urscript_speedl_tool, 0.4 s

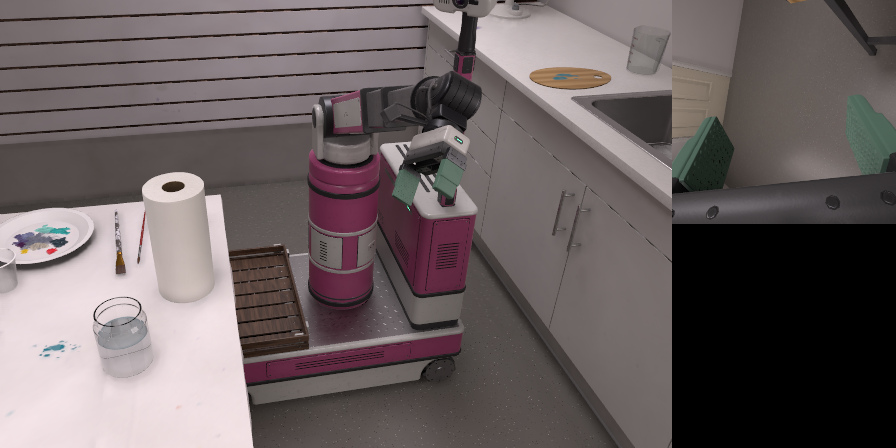R 151 509 902, -33 60 -73, -51 53 67, 94. Camera 803, 1 54 84, 100 -2 0

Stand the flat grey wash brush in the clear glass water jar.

speedl(in_tool([0.141, 0.195, -0.028, 0.00, -0.24, 0.57]), a=5)
rq_move(8)
